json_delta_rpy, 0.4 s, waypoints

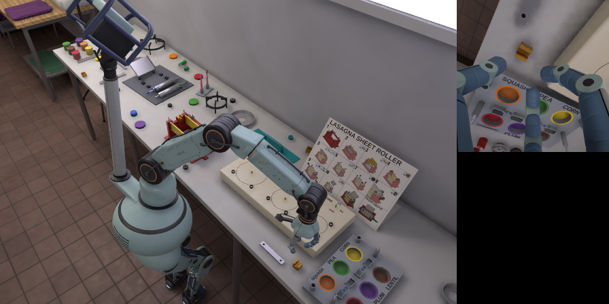R 150 -576 133, 0 0 -100, 100 -3 0, 37, tips 0 -41 147, 16 9 147, -17 10 147. Base. Camera -527 -888 1250, 51 51 -69, 71 -71 0

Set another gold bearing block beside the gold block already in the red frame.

{"arm": {"position": {"x": 0.7, "y": -0.1, "z": -0.1}, "thumb": {"thumb_x": 0.0, "thumb_y": -0.1, "thumb_z": 0.0}, "index": {"index_x": 0.1, "index_y": 0.0, "index_z": 0.0}, "middle": {"middle_x": 0.3, "middle_y": -0.1, "middle_z": -0.1}}, "base": {"forward": -1.9, "left": -14.5, "turn_left": -0.1}}
